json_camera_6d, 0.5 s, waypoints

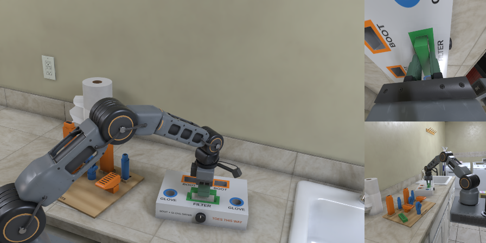R 72 227 1201, -5 90 43, -14 42 -90, 21. Base. Camera 809, 6 -90 -42
{"arm": {"position": [0.072, 0.227, 1.201], "rotation": [0.989, 0.106, -0.106, -0.141, 0.418, -0.897], "gripper": 0.021}, "base": [0.000, 0.000, 0.000]}

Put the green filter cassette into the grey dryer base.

{"arm": {"position": [0.072, 0.239, 1.206], "rotation": [0.989, 0.106, -0.106, -0.141, 0.418, -0.897], "gripper": 0.009}, "base": [0.000, 0.000, 0.000]}
